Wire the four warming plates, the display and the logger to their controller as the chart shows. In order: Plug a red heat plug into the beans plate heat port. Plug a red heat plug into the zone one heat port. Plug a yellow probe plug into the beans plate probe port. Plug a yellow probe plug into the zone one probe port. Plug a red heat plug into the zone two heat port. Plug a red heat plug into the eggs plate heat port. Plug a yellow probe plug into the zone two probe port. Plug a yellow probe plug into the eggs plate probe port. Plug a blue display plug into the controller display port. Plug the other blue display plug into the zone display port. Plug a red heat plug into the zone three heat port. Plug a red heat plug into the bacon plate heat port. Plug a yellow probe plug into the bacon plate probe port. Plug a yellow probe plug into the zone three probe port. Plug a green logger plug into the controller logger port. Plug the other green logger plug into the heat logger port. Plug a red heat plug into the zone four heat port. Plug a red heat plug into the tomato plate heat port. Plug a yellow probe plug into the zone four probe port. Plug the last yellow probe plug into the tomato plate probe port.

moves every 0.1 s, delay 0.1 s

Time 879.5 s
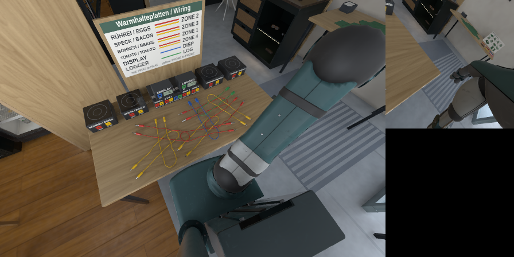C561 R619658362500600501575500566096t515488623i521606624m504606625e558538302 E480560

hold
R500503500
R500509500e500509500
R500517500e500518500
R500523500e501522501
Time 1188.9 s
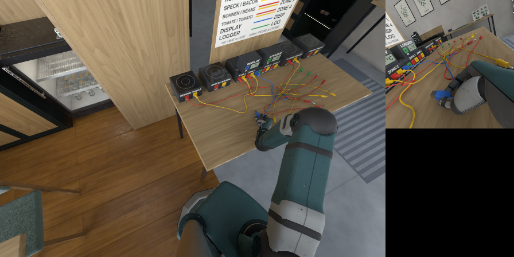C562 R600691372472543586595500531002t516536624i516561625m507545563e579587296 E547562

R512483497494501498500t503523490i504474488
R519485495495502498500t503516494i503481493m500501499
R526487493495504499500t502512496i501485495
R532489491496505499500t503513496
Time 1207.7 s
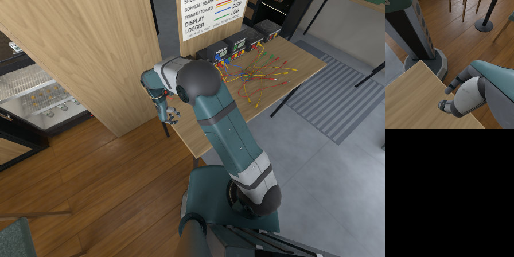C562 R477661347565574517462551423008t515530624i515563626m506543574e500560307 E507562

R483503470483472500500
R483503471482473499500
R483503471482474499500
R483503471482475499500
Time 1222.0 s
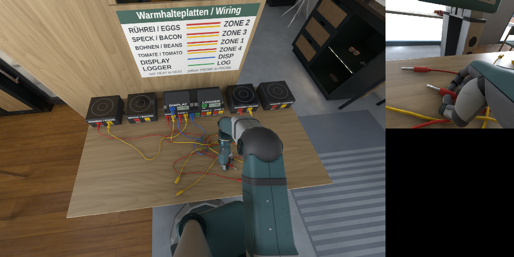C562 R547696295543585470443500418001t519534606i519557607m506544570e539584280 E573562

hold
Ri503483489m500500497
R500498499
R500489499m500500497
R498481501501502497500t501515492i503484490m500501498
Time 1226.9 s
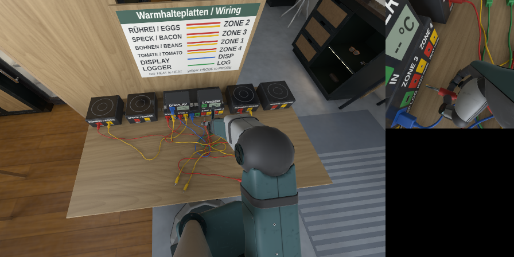C562 R515687354438563547574567508002t518534606i519557608m506545562e531566271 E573562

hold
R500500503
R500501508501500500500
R500501512
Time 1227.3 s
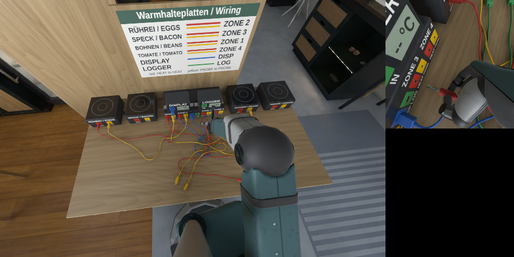C562 R515687355438563547574567508002t518534606i518557608m506545562e531567271 E573562

R500501513501499500500
R500500511
R500500508501500500500
R500500506
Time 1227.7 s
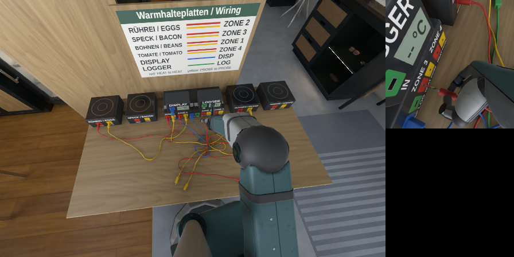C562 R515688360438563547574566510002t518534606i518557608m506545562e531569273 E573562

R499500506
R499500504
R500500502
hold
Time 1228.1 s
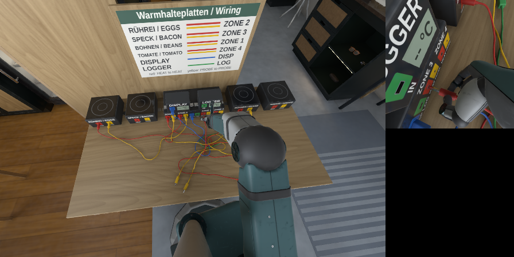C562 R514688362438562548574566510002t518534606i518557608m506545562e531571274 E573562

hold
hold
R499499504498501500500
R499498508496503501500
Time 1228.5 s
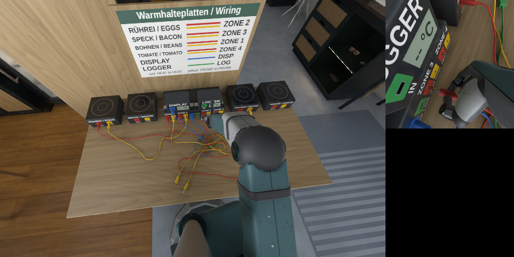C562 R514688363438562548574566510002t518534606i518557608m506545562e531571274 E573562

R499498508
R498498508t502507496i502490494m500500501
R498498508500500500500t503509496i503488493
R499499507t503511495i503487492
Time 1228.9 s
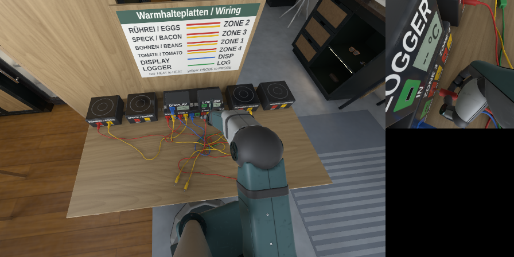C562 R514688366439563547574567505002t517534606i518557608m506545562e531573275 E573562

R499498508t502512494i503485491
R499498509t503514492i504484489
R498499511t504516491i504482488
R498498512
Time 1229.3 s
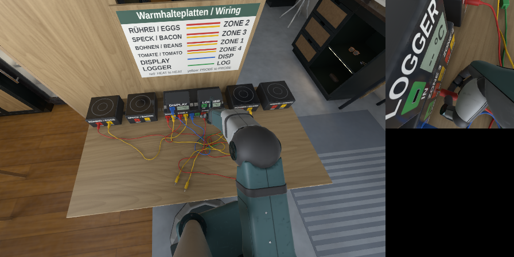C562 R514688367439564547574567505002t516534606i518557608m506545563e530575276 E573562

R498498511t504516491i504483489
R498498510t503516491
hold
hold
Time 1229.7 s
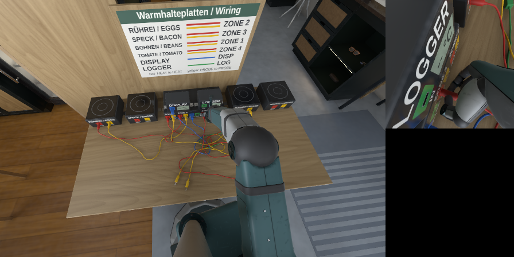C562 R513688370439564547574567505002t516534606i518557608m506545563e530576277 E573562

R499499504
R500500501t503512494i503486492
Rt501504498i501495498
Rt500499500i500501500
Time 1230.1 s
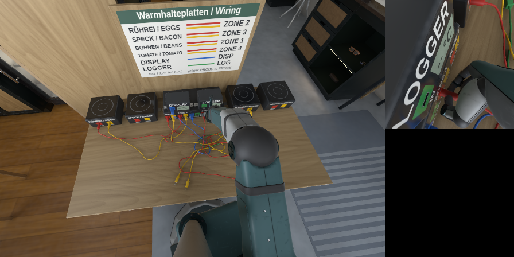C562 R513687369439563547574567505002t516534606i518557608m506545563e530575276 E573562

Rt500497500i500503500
Rt500495500i500505499
Rt501492500i499509499m500499505
Ri499507500m500500506
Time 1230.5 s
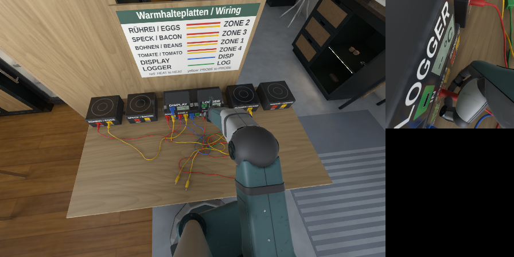C562 R513687369439563547574567505006t516531606i518560608m506545563e531576276 E573562

Rt501498500i499504500m500500506
Rt501501500m500500506
Ri500499500m500499505
Rm500500502
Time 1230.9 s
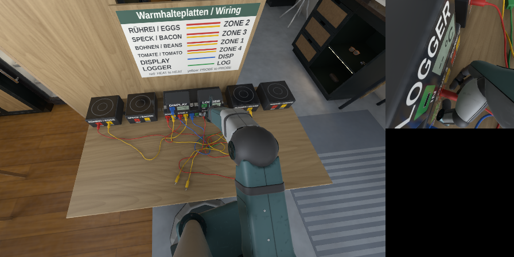C562 R513687369439564547574567505014t517527606i517567608m506544571e530576276 E573562

Rm500500503
Rm500500503
R500499499m500500504
R504495496500501500500
R509490493500502500500i500501500m499500503
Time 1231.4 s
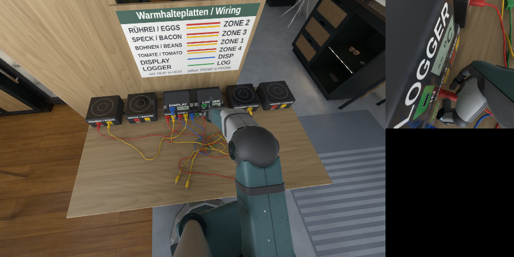C562 R514687369439564547574567505012t517527606i517566608m506543575e531574275 E573562

R512484489m499500500
R511479486m500500499
R508472481499498499500
R505468478498494497500
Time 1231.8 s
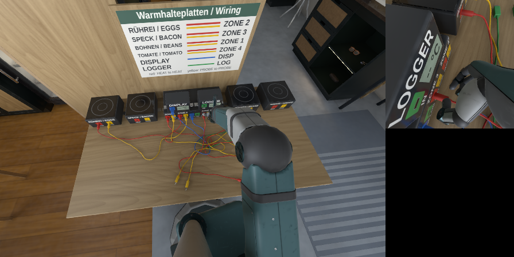C562 R518679363440564548574567504013t517527606i517567608m506543575e533564270 E573562

R502474480496484493500
R499484484494475489500
R498490487493470488500
R497491488493469489500
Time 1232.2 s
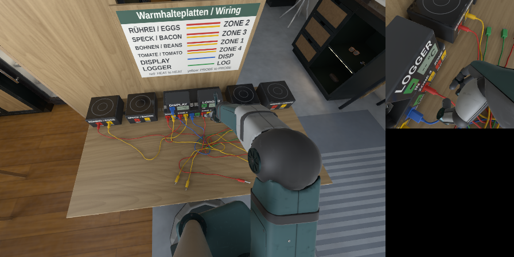C562 R519670355438574526578558522013t517527606i517567608m506543575e534557264 E573562

R497491487493469490500
R496492488493469491500
R496493488494468492500
R495493488494468493500
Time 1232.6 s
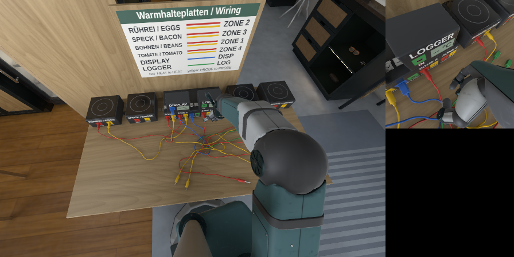C562 R518667349444583494571551548013t517527606i517567608m506543575e534557264 E573562

R495494487493468494500
R496496488493468494500
R496498488493468495500
R495498487493468496500
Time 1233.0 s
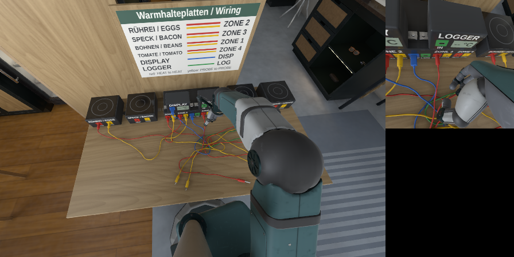C562 R517664341467585459542552575013t517527606i517567608m506543575e533558265 E573562

R495499487494468497500
R495500487494468498500
R495501486493468498500
R495501485493468499500
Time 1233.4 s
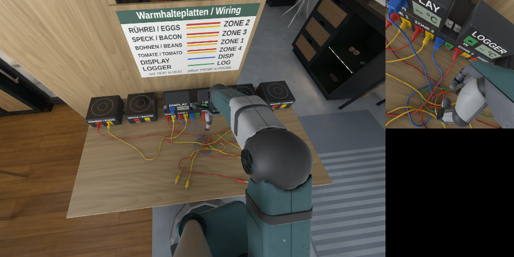C562 R516664335496581442505558581013t517527606i517567608m506543575e530560266 E573562

R495500486493468500500
R495500486493468500500
R496501485493468501500
R496501485493468502500
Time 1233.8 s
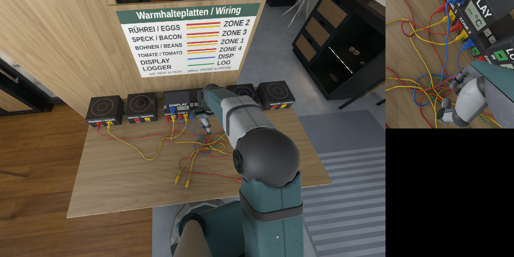C562 R515664328526575439467566568013t517527606i517567608m506543575e527561266 E573562

R496500484493468502500
R496500484492469503500
R497500484492469503500
R497500483492468504500
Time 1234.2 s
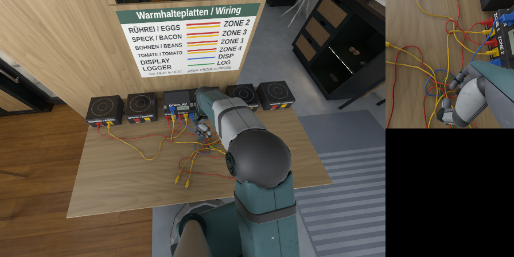C562 R514664322549571449442570541013t517527606i517567608m506543575e525561266 E573562

R497499483492468505500
R498500483492469505500
R498500484491469506500
R498499484491469506500
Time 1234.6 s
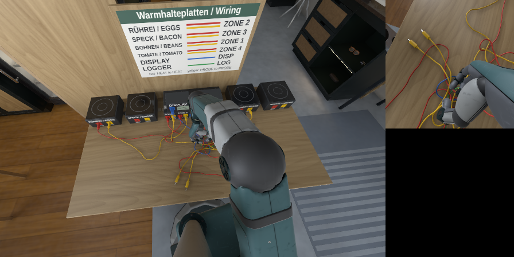C562 R513664315565570471426567494013t517527606i517567608m506543575e521560264 E573562

R499499483491470507500
R499499483490470507500
R499499483490470508500
R500499483489470509500
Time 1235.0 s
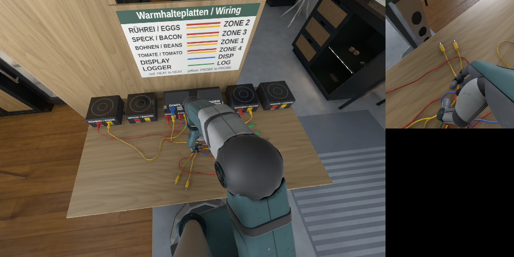C562 R513664308566575493432555451013t517527606i517567608m506543575e519557261 E573562

R500499483489470510500
R500499484489471510500
R500499484489472511500
R501499484488472511500
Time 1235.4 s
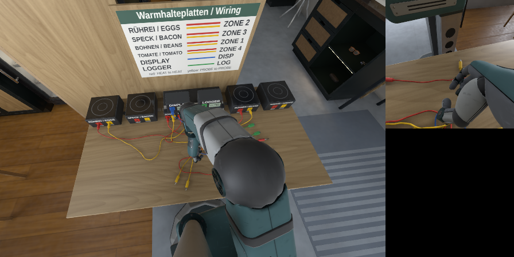C562 R512664302553584507456535418013t517527606i517567608m506543575e518555259 E573562

R501498484487472512500
R501499485487473513500
R500499486488474513500
R500499486488477513500
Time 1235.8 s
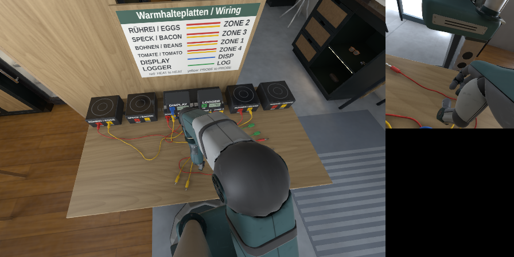C562 R512664296535593509486515402013t517527606i517567608m506543575e518553257 E573562

R500499489491482510500
R500500493493488507500
hold
R501500499499499501500
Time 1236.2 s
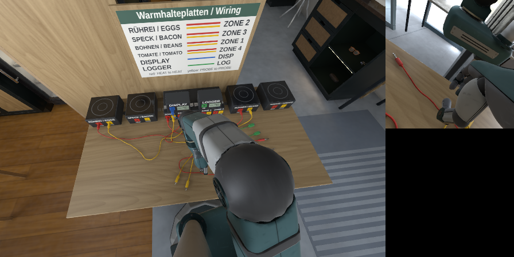C562 R511664291517598503514500401013t517527606i517567608m506543575e518553256 E573562

hold
R500500500
B501500498
B505500489
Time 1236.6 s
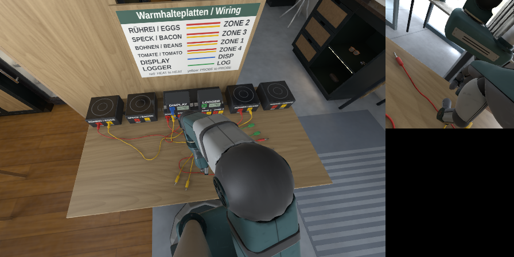C562 R511664291517599502514500401013t517527606i517567608m506543575e518553256 E573562

B514500473
B523499456
R504500501 B529499445
B531498441
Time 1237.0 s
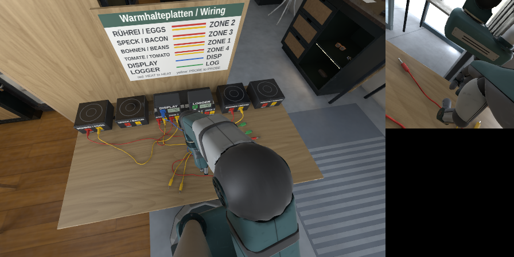C562 R511664291517598502514500401013t517527606i517567608m506543575e518553256 E573562

B529499444
B524499456
B516499470
hold
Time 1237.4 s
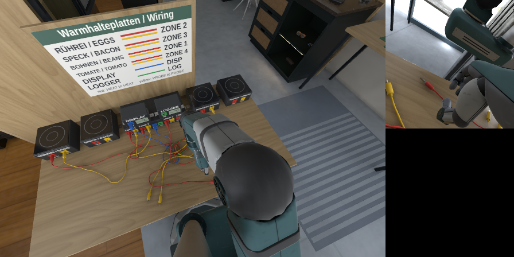C562 R511664291517599502514500401013t517527606i517567608m506543575e517553256 E573562

R497500499
hold
hold
hold
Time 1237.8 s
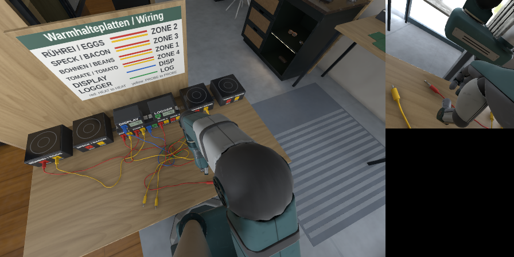C562 R511664291517598502514500401013t517527606i517567608m506543575e518553257 E573562

hold
hold
E510500
E535500
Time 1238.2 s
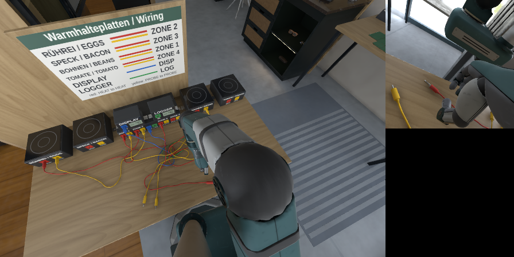C562 R511664291517599502514500401013t517527606i517567608m506543575e518553256 E573562

E565500
E587500
E590500
E571500
